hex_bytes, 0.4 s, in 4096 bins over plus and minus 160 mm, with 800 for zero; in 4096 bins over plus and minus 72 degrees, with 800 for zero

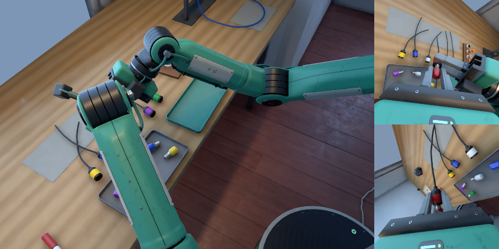R -194 572 479, -64 66 -40, 71 71 5, 25. L -177 548 448, -18 81 56, 51 -41 75, 21. Camera 1578, 0 80 61, 100 0 0

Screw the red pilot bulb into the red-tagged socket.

800800800800800800E0A7FF8047FC800800800D90
